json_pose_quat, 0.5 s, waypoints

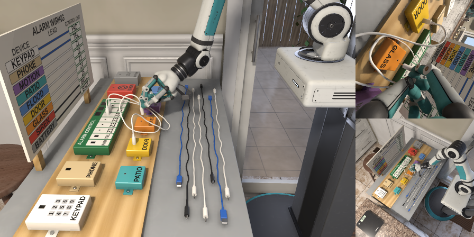R 630 45 941, 73 43 -53, 67 -29 69, 15, tips 0 32 89, 4 -5 143, -1 -8 126, -5 3 142, 17 5 105. Base. Camera 472 915 1377, 4 -87 -49, -100 -4 -1
{"arm": {"position": [0.630, 0.045, 0.941], "rotation": [0.100, 0.648, 0.587, 0.475], "gripper": 0.015, "thumb": [0.000, 0.032, 0.089], "index": [0.004, -0.005, 0.143], "middle": [-0.001, -0.008, 0.126], "ring": [-0.005, 0.003, 0.142], "little": [0.017, 0.005, 0.105]}, "base": [0.000, 0.000, 0.000]}

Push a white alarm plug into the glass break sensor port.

{"arm": {"position": [0.631, 0.045, 0.938], "rotation": [0.101, 0.652, 0.587, 0.470], "gripper": 0.020, "thumb": [0.000, 0.028, 0.100], "index": [-0.009, 0.003, 0.132], "middle": [-0.010, -0.014, 0.112], "ring": [0.006, -0.007, 0.131], "little": [0.020, 0.007, 0.094]}}
